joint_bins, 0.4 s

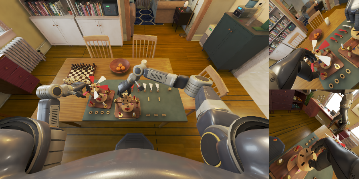R joints 15 65 -90 72 99 -61 -58, 420 72 279, -5 0 -100, -29 96 1, 30, tips 15 23 124, 24 68 126, 6 68 125, -10 42 60, -22 40 55. L joints 100 33 -81 112 45 -77 -14, 413 341 318, 0 0 -100, -98 18 0, 36, tips 15 -21 125, 24 -72 126, 6 -72 125, -10 -40 66, -21 -39 60. Torso joints 775. Base. Head 0 58. Camera 103 1 872, 53 0 -85, 0 -100 0

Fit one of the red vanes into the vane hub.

128 131 131 131 128 125 131 78 128 128 128 128 128 128 128 128 128 128 128 130 128 129 129 128 128 128 128 128 128 128 96 128 128 128 128 128 128 128 128 128 128 128 128 128 128 128 128 128 128 128 128 128
